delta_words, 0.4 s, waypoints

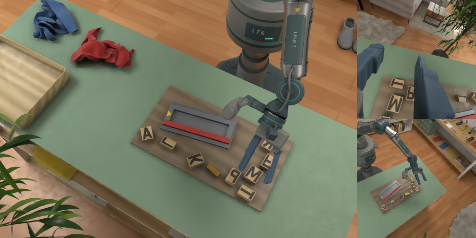R 152 992 391, -48 58 -66, -82 -2 58, 62. Base. Camera 1221, -3 87 49, 100 4 0

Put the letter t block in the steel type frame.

R down 94 B500500500
